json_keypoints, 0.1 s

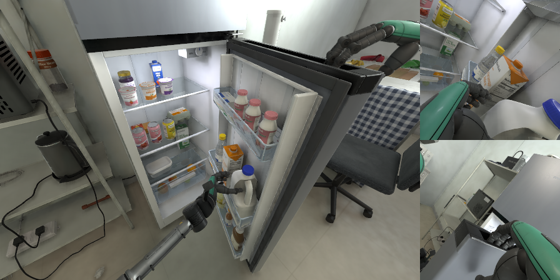R 541 -278 506, 8 57 -82, 11 81 57, 56, tips 15 11 125, 21 83 126, 4 82 125, -12 84 122, -27 85 110. L 607 -89 81, 36 -88 -30, -91 -40 10, 79, tips 20 2 124, 21 -92 126, 4 -93 125, -12 -93 121, -27 -91 109. Base. Head 0 24. Camera 199 0 609, 79 0 -61, 0 -100 0
{"right": {"points": [531.3, -346.7, 604.6, 537.3, -309.4, 484.4, 545.4, -247.5, 528.3], "thumb": [15.0, 11.1, 124.6], "index": [20.8, 82.9, 125.6], "middle": [3.8, 82.0, 125.1], "ring": [-12.3, 83.9, 121.8], "little": [-27.3, 84.8, 109.5]}, "left": {"points": [564.0, 17.3, 117.2, 562.1, -108.6, 85.4, 652.4, -68.5, 75.9], "thumb": [19.6, 1.9, 124.3], "index": [21.1, -92.2, 125.7], "middle": [4.5, -92.6, 125.2], "ring": [-12.1, -92.9, 121.4], "little": [-27.0, -90.5, 108.7]}, "base": [0.0, 0.0, 0.000], "head": [0.001, 0.417]}

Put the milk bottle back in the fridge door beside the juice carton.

{"right": {"points": [531.6, -347.2, 604.8, 537.7, -310.0, 484.6, 545.9, -247.9, 528.5], "thumb": [15.1, 11.0, 124.6], "index": [20.7, 82.6, 125.6], "middle": [4.0, 82.5, 125.5], "ring": [-12.5, 82.1, 122.0], "little": [-26.9, 85.0, 109.5]}, "left": {"points": [548.2, 58.7, 117.6, 549.7, -66.1, 85.4, 634.7, -27.4, 76.3], "thumb": [18.7, -3.4, 125.0], "index": [21.1, -92.7, 125.7], "middle": [4.5, -92.7, 125.7], "ring": [-12.1, -92.7, 121.5], "little": [-27.8, -94.3, 107.3]}, "base": [-0.1, 0.0, 0.000]}
